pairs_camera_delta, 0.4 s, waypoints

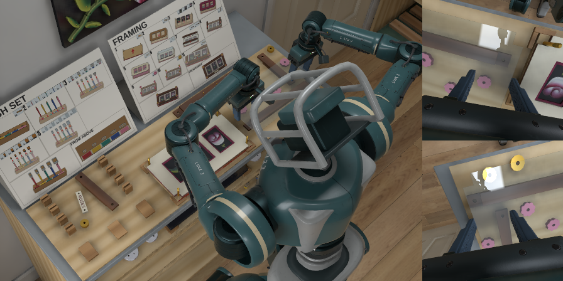R 288 -225 1997, -11 61 78, -73 48 -48, 62. L 109 -96 1905, 4 49 87, -74 60 -30, 63. Base. Camera 1588, 3 -55 -83

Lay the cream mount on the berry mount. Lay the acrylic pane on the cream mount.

R: position x=-48 y=+18 z=-56 rotation rx=-0.5 ry=-0.7 rz=+0.1 grip=-1 | L: position x=-41 y=+14 z=-54 rotation rx=+0.6 ry=+0.7 rz=-0.4 grip=-1 | base forward=+0 left=+0 turn_left=+0.0
